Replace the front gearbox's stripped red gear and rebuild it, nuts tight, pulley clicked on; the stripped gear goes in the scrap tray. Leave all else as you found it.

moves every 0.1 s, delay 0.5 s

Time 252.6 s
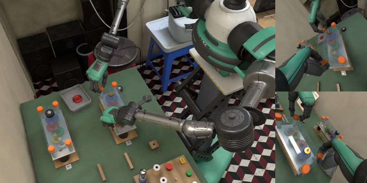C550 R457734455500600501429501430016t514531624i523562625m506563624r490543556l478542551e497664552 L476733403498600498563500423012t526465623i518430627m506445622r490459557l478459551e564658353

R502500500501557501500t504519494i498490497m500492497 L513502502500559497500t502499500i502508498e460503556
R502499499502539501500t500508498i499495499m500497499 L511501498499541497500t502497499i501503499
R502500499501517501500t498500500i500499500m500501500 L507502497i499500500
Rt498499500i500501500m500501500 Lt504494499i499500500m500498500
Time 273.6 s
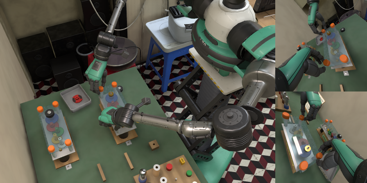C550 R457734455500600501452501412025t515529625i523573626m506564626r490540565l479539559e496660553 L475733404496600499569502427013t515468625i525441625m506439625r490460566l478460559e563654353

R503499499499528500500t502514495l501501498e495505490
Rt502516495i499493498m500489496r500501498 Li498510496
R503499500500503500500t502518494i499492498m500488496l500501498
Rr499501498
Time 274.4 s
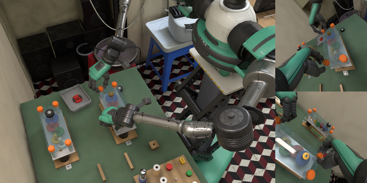C550 R458734455500600500415500448016t515533624i523564625m506564625r491541561l479540555e495663550 L475732404496600499569502427013t515468625i523440625m506439625r490460566l478460559e564654353

R503500500500536500500t503524491i498490497m499485494 Li500509497
R503500500500527500500t503523491m499486495l500501499
R502500500500513500500t503522492m499487495r500501499l500501499e496502488
Rt503521492i499491497
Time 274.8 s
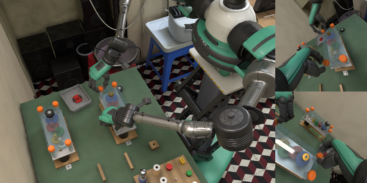C550 R458734455500600500408500461015t514533624i524563625m507564625r490542558l479541553e494665547 L475732404496600499569502427013t515468625i523440625m506439625r490460566l478460559e564654353

Rt503520492l500500499 Li500509497
R502500501500501499500t503519493i499492497 Li500508497m500499500
R502500500500511499500m499488495 L506500502t500506500i500502497m500494500
R502500500500524499500 L505499501t500510500i501496498m500490500
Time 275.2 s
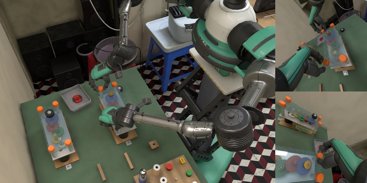C550 R458734454499600500400499497015t514533624i523563625m507564625r490543557l478542552e492668540 L475732404496600499569502427013t515468625i523440625m506439625r490460566l478460559e564654353

R502500500500533500500t502520493m499487495 L503495501i501495498
R501500500500536500500t502521492i498491497e495509467 L501490501501501497500i501495499
R501500500500527500500 L499485500501500497500i500496500
L498483499501500496500i499496501
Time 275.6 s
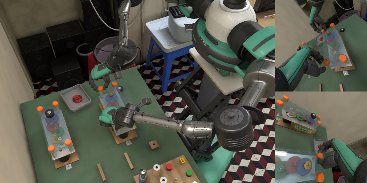C550 R458734454500600500400500503015t515533624i524563624m507564625r490543556l478542551e491668538 L475732404496600499569502427016t515469625i524439625m506437625r490460566l478460559e564654353

L499488500501500497500i499497502
Ri499490497m499486494 L500494501
hold
hold
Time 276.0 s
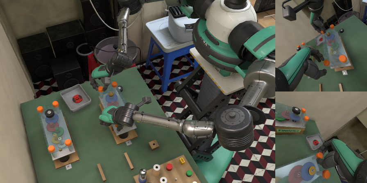C550 R458734454499600500411500545015t515533624i523564625m506564625r490543556l478542551e489672527 L476729404499600499568501427032t515477625i525432623m506429626r490460566l478460559e563653354

Rm500487495
hold
L500499501
L500499502
hold
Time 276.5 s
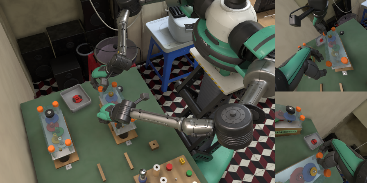C550 R458734454500600500412500547015t516534624i524564625m506563625r490543556l478542551e489672527 L476726404501600500568499427034t515478625i524429625m506429626r490460566l478460559e563652354

hold
R500500500500501500500t501518494i498491498m499489496 L500500500
Rt500508498i499496499m500495498
R501500500500501500500t500499500i500501500m501500500
R501500500500501500500m500501500
Rt500499500i500502500m500501500
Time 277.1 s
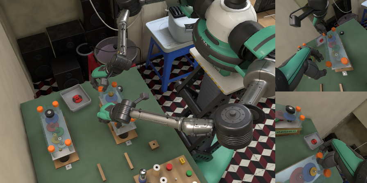C550 R458734454500600500412500547015t516533624i524564625m506563625r490543556l478542551e489672527 L475726404501600500568499427034t515478625i524429625m506429626r490460566l478460559e563652354

R500500500500499499500t500498500i500502500m500502500
R501500501500485500500t500497500i500503500m500503500
R501500501500469500500t500496500i500503500m500503500
R501500501500455500500i500501500m500503500e506486539
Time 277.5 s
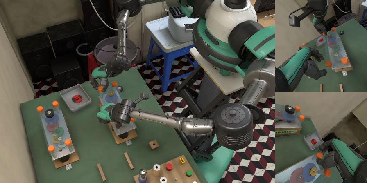C550 R458734454500600500413500548018t516532624i524565625m507565625r490543556l478542551e489672526 L475726404501600500568499427034t515478625i524429625m506429626r490460566l478460559e563653354

R500500501500447500500i500498500
R501500501500442500500m500502500
R501500501500442501500e514484539
R501500501499447500500
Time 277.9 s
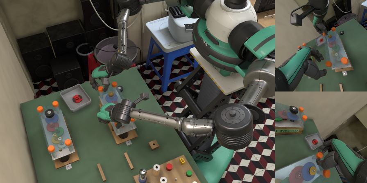C550 R458734454500600500404500529023t516529624i524568625m506567625r490543556l478542551e490671532 L475726404501600500568499427034t515478625i524429625m506429626r490460566l478460559e563653354

R501500501499453500500e506483516
R501501500499457499500t500501500i500496499m500499500
R500500500499460500500i500498499m500498500
R498500501499463500500m500498500
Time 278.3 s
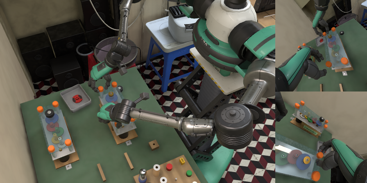C550 R458734455500600501412501453025t516528624i525568625m506569625r490543556l478542551e494664548 L475726404501600500568499427034t515478625i524429625m506429626r490460566l478460559e563653354

R498500501500463500500
R498500500500461500500i500501500m500499500
R500500499500459500500e495520484
R501499499499459500500
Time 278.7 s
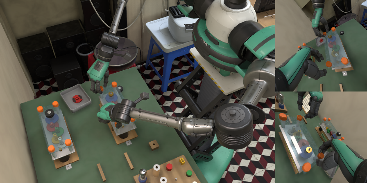C550 R459734455500600501456501410024t516528624i524566625m506569625r490543556l478542551e496659552 L475726404501600500568499427034t515478625i524429625m506429626r490460566l478460559e563653354

R500500500499459500500
R499499499499466501500t499502500i499499501m500496500r500497510l501497509
R500500499500481500500t499503500m500496500
Ri500498501m500496501
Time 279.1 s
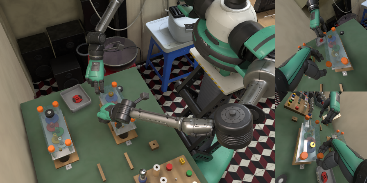C550 R458734455500600501509501400023t516529624i524566624m506568625r490543556l478542551e494662548 L475726404501600500568499427034t515478625i524429625m506429626r490460566l478460559e563653354

Rt499498500i500496500m500497500
R500500500500501501500t499502500i500499500m500499500
R500500500t501516496i499494498m500493497r500500498l500501498
R500500501500506500500t502523493i499492497m500491496r500500497l501500497
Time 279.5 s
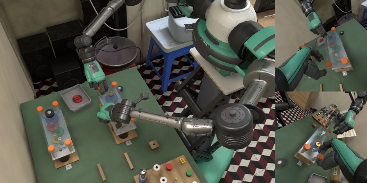C550 R458734455500600500552499414021t516529624i524566625m506564625r490540564l479539558e491667539 L475726404501600500568499427034t515478625i524429625m506429626r490460566l478460559e563653354

R500500500500518500500t501514496i499496499m500494497r500500497l501500497
R501500500500530500500t500514495i499497499m499492496r500500497l501500497e508492524
R501499500500539500500t500515494i499496498m499491496r500500497
R501500500500542500500t501517494i499494498m499490496r500500497l500500498
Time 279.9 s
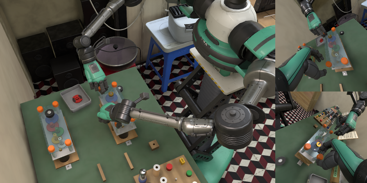C550 R458734455500600500552500414017t516530624i524562625m506563625r490540566l479539559e491667539 L475726404501600500568499427034t515478625i524429625m506429626r490460566l478460559e563653354

R501499500499540500500t501519493i499493498m500488495r500500497l500500498
R501499501499536499500t502524491i499491497m500486494l500500498
R501499501499524499500t503526489i498490496m499484493r500501497l500501498
Rt504524490l500501498
